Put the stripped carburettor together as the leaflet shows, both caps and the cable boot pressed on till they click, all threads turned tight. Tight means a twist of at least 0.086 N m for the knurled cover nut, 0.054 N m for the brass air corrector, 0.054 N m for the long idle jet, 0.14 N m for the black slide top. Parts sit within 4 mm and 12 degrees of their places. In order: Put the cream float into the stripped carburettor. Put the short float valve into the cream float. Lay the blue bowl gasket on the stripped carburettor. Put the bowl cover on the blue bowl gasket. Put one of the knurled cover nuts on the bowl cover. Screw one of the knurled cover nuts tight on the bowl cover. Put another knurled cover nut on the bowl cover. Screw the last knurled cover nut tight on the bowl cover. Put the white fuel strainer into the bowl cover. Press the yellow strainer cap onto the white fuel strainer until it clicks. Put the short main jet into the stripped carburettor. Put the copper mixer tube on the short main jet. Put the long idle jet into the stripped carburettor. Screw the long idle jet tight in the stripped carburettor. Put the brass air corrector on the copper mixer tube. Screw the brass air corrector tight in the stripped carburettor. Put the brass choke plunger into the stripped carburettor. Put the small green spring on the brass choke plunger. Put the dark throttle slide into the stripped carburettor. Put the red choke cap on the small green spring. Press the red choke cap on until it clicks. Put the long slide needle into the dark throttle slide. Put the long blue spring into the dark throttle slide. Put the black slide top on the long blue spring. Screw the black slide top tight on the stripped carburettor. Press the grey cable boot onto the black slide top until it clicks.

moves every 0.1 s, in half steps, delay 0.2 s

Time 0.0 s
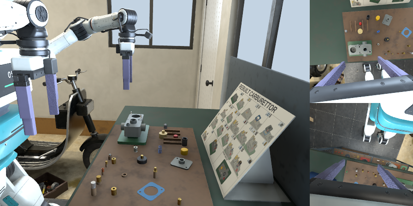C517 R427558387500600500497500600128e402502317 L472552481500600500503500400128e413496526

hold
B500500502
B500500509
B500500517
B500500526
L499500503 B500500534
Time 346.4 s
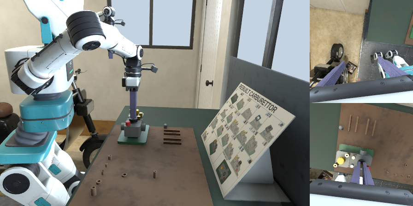C517 R478585473499600500478500402009e453497406 L429537612500600500522500402128e363504624

R503500501500608500500e500500500
R503500501499608498500e501500502
R503500501500600500500
R503500501500562500500
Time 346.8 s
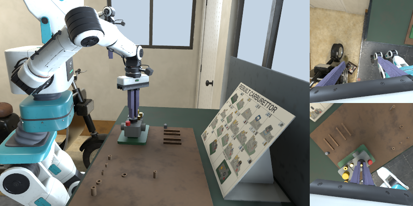C517 R478585474500600500413500450009e453496406 L429537612500600500522500402128e363504624

hold
hold
hold
R503500501500500500506
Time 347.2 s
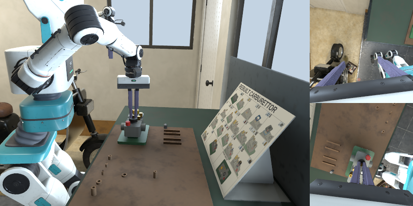C517 R478585474499600500401499486009e452495407 L429537612500600500522500402128e363504624

hold
hold
hold
hold
R498502501
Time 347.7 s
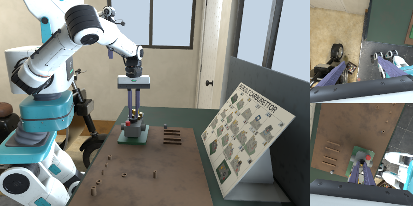C517 R478585474499600500401499487015e452495407 L429537612500600500522500402128e363504624

R498502501499474498500
R499500498500430500500
R499500498500400500500
R500500500502394499500
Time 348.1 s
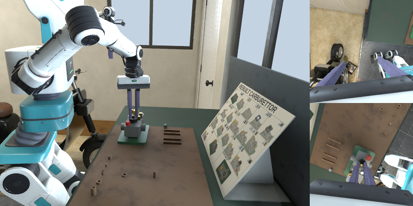C517 R478585474500600500407500462015e453497406 L429537612500600500522500402128e363504624

R500500500500392500500e507518491
R500500500500392500500
R500500500500392500500
R500500500500392500500
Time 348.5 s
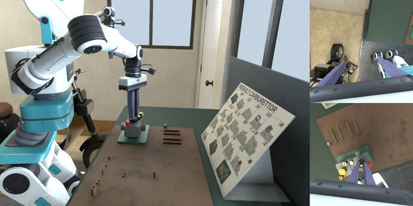C517 R478585474500600500466500406015e455502404 L429537612500600500522500402128e363504624

R500500500500392500500e507516495
R500500500500392500500
R500500500500392500500
R500502500500392500500e505516496
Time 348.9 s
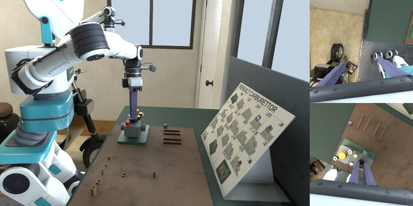C517 R478585474500600500547500412015e457506402 L429537612500600500522500402128e363504624

R502500499500392500500
R500500500500392500500
R500500500500392500500e505514496
R500500500500392500500
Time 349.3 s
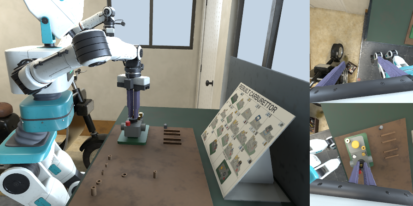C517 R478585474500600500597500475015e458511401 L429537612500600500522500402128e363504624

R500500500500392500500
R500500500500392500500e504512499
R500500500500392500500
R500500500500392500500
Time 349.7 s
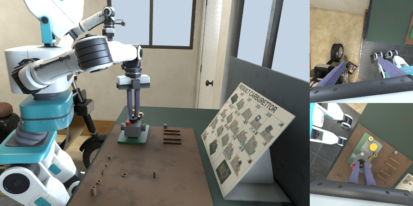C517 R478585474500600500583500555015e459514401 L429537612500600500522500402128e363504624

R500500500500392500500e504514499
R500500500500392500500
R500500500498392501500e503506503
R500500500498392501500
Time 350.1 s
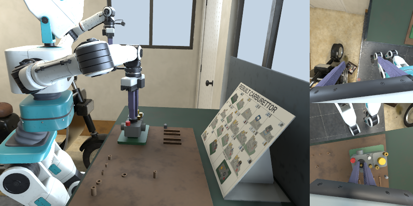C517 R478585474500600501515499599015e460517400 L429537612500600500522500402128e363504624

R500500500500392500500
R500502500500392500500
R500500500500416500500e502506499
R501500502500462500500
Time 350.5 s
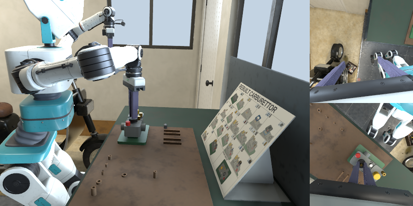C517 R478585473500600500437500577015e461520400 L429537612500600500522500402128e363504624

R500500500
R500500500500500500500
R500500500500500500485
hold
hold
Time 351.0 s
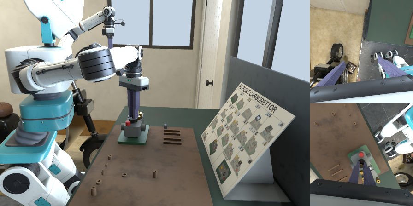C517 R478585474500600500424500565015e461520401 L429537612500600500522500402128e363504624

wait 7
R499502498
hold
hold
R499502498500546500500
R499502498500592500500
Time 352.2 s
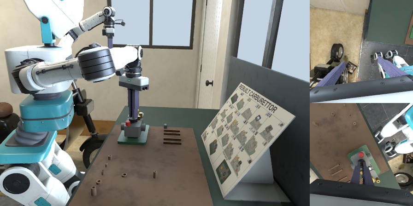C517 R478585474500600500424500565009e461520400 L429537612500600500522500402128e363504624

R499502498500608500500e496486500
R499502498500608500500
R499502498500608500500
R497500499500608500500e496486501
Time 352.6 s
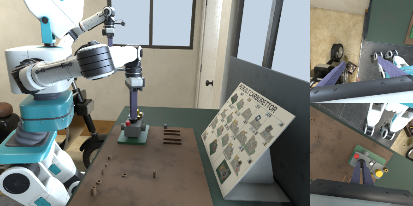C517 R478585474500600500491500600009e460517400 L429537612500600500522500402128e363504624

R498500501501608502500
R498500501501608502500
R498500501500608500500e495482504
R498500501500608500500
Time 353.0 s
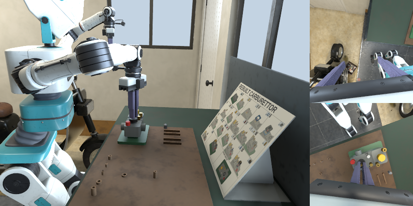C517 R478585473500600500568500574009e460515400 L429537612500600500522500402128e363504624

R498500501500608500500
R500500500500608500500e496486501
R501500502500608500500
R501500502500608500500e494482502
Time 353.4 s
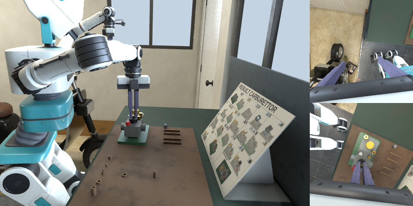C517 R478585473500600500600500499009e459511401 L429537612500600500522500402128e363504624

R501500502502608499500
R501500502502608499500
R501500502500608500500e493480503
R503500501500610500500
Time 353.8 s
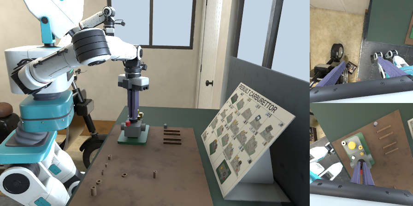C517 R478585473500600500567500425009e457508402 L429537612500600500522500402128e363504624

R503500501500610500500
R502500499500608500500
R502500499499608498500e490476506
R502500499499608498500
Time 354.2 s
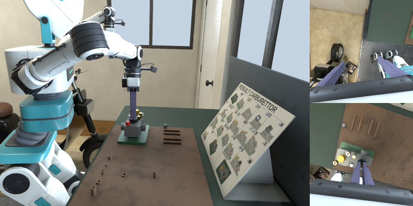C517 R478585474499600500489500401009e456504403 L429537612500600500522500402128e363504624

R502500499500608500500
R502500499500608500500e491476510
R502500499500608500500
R502500499500600500510
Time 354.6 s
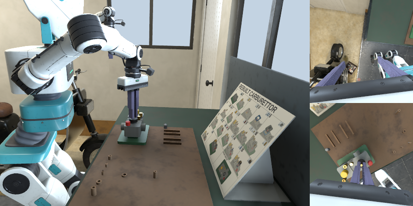C517 R478585474500600500419500442009e454499405 L429537612500600500522500402128e363504624

R501500497500562500506
R501500497497522499500
hold
R500500500500498500500
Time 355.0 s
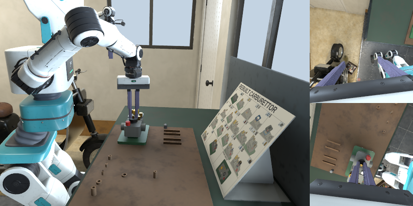C517 R478585473500600500401500487015e453496406 L429537612500600500522500402128e363504624

hold
R498500501
hold
hold
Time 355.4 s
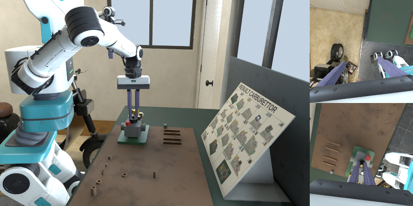C517 R478585473500600500401500486015e453496406 L429537612500600500522500402128e363504624

R500500500500454500500
R500500500500408500500e508516493
R502500499500394500500
R500500500500392500500
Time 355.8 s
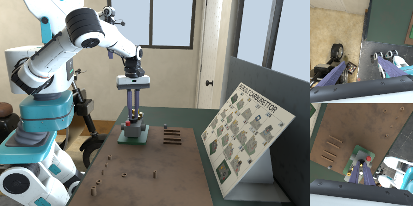C517 R478585473500600500412500453015e454498405 L429537612500600500522500402128e363504624

R500500500500392500500
R500500500500392500500
R500500500500392500500e507516495
R500500500500392500500
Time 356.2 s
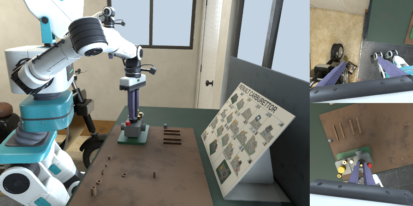C517 R478585473500600500475500403015e456504403 L429537612500600500522500402128e363504624

R500500500500392500500
R502502499500392500500e504516494
R500502500500392500500
R500498500502392499500
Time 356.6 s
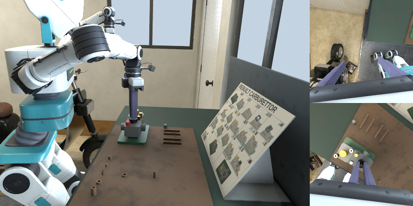C517 R478585473500600500555500417015e457507402 L429537612500600500522500402128e363504624

R500500500500392500500
R500500500500392500500e504510499
R501500502500392500500
R500500500500392500500
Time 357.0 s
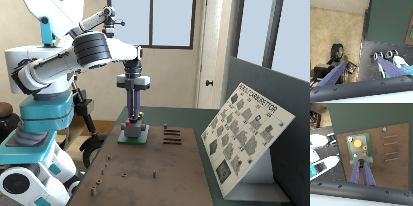C517 R478585473500600500599500485015e458511401 L429537612500600500522500402128e363504624

R499502498500392500500
R500500500500392500500e504510499
R500500500500392500500
R500500500500392500500
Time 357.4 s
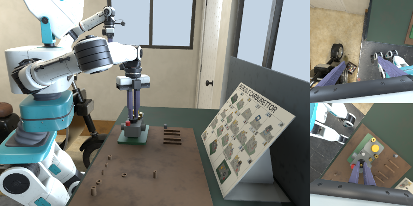C517 R478585473500600500577500564015e459514400 L429537612500600500522500402128e363504624

R500502500500392500500e503510503
R500500500500392500500
R500500500500392500500
R500500500500392500500
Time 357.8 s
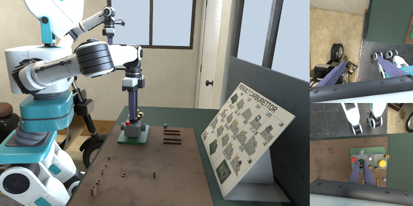C517 R478585473500600500505500600015e460517400 L429537612500600500522500402128e363504624

R500500500499392498500e503508501
R500500500499400498500
R500500500500438500500
R500500500500478500500
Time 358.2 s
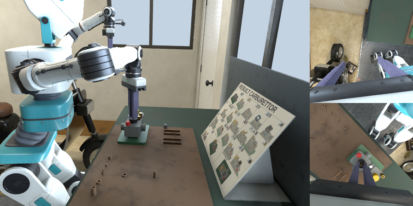C517 R478585473500600500431500572015e461520400 L429537612500600500522500402128e363504624

hold
R500500500500500500486
R500500500
hold
hold
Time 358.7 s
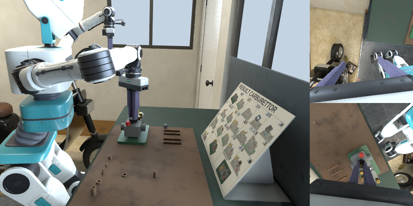C517 R478585473500600500424500565015e461520400 L429537612500600500522500402128e363504624

hold
hold
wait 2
R500500500500548500500
R500500500500594500500e497484503
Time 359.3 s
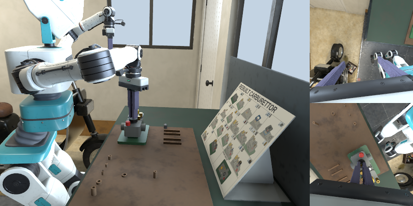C517 R478585474500600500424500565009e461520400 L429537612500600500522500402128e363504624

R500500500500606500500
R500500500500608500500
R500500500500608500500
R500500500500608500500e496484501
